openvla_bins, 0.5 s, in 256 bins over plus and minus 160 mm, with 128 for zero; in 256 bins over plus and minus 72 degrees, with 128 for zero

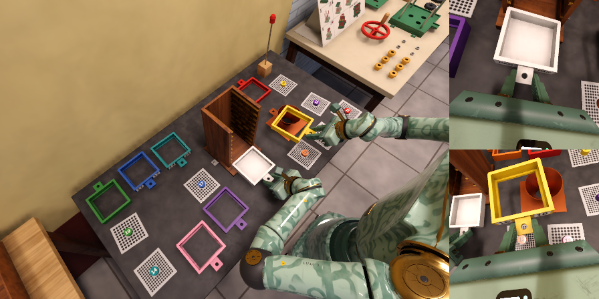R 337 -63 910, -50 3 87, 60 -71 37, 31. L 176 118 916, -43 -5 90, 73 -61 32, 31. Base. Camera 895, -1 -47 -88

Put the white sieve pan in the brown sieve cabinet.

128 128 128 128 128 128 36 115 116 135 128 128 128 38 128 128 128
